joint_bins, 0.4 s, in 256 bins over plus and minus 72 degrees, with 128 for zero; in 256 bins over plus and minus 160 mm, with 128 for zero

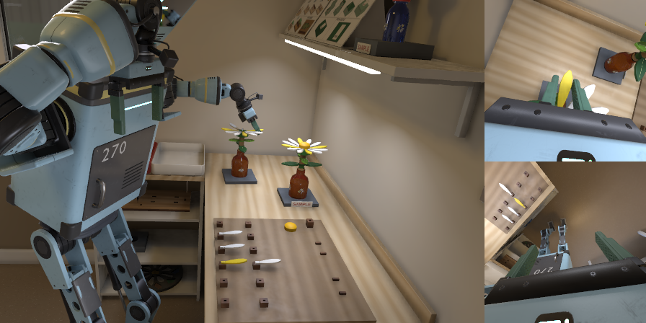R joints 128 46 -65 119 127 -116 85, 303 -206 519, 0 0 -100, 0 -100 0, 110. L joints 119 125 -103 96 78 -58 8, 218 776 239, 44 30 -85, 57 -82 0, 26. Torso joints 486. Base. Camera 760 -807 733, -33 87 -36, 92 38 7

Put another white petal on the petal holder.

129 128 128 128 128 128 128 255 125 127 141 140 127 113 138 61 127 128 128 128
